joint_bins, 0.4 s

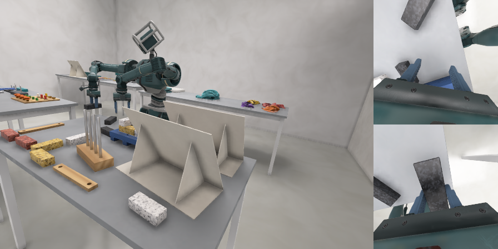R joints 100 74 -117 126 -99 74 54, 346 -308 95, 1 0 -100, -2 -100 0, 45. L joints 102 20 -113 112 -87 69 -37, 370 40 120, 1 1 -100, -81 59 -1, 70. Torso joints 404. Base. Camera 1220 1024 432, -84 -46 -29, -50 86 8

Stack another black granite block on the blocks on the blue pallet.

128 128 128 128 128 128 128 81 108 70 134 83 125 128 97 162 128 128 128 128
